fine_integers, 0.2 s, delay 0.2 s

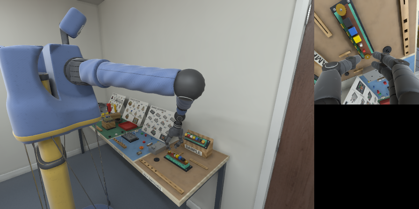R 568 -431 117, -1 23 -97, -87 47 12, 30, tips 0 -27 177, 15 25 178, -15 25 178. Base. Camera -179 -1102 720, 64 72 -26, 75 -67 -1
56799,-43082,11685,-15266,26019,3047,2987,0,-2730,17666,1517,2533,17845,-1517,2480,17770,0,0,0

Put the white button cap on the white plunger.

55199,-33071,11808,-13536,26831,2971,3005,0,-2738,17662,1517,2467,17844,-1517,2503,17771,-2,-4,-3
